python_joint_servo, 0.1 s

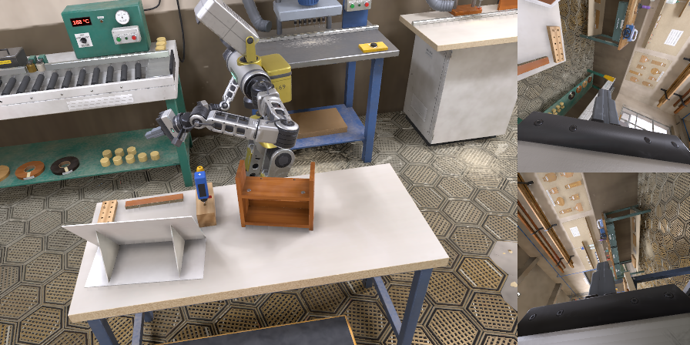R joints -45 56 -18 117 -105 -48 51, 325 -308 93, 100 9 0, 0 0 -100, 0. L joints 87 90 -72 114 98 -35 -90, 504 336 413, 84 -41 -36, 34 -13 93, 0. Torso joints 458. Base. Camera 455 1654 1194, -19 -76 -62, -95 29 -7
right.servo_j([-0.780, 0.978, -0.317, 2.035, -1.831, -0.845, 0.898])
right.gripper.move(0.000)
left.servo_j([1.524, 1.573, -1.255, 1.992, 1.713, -0.618, -1.572])
left.gripper.move(0.000)
torso.move(0.458)
base.move(0.000, 0.000, 0.000)

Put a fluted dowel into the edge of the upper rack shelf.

right.servo_j([-0.776, 0.975, -0.318, 2.035, -1.830, -0.842, 0.894])
left.servo_j([1.524, 1.576, -1.255, 1.993, 1.716, -0.617, -1.575])
base.move(0.001, 0.000, 0.082)
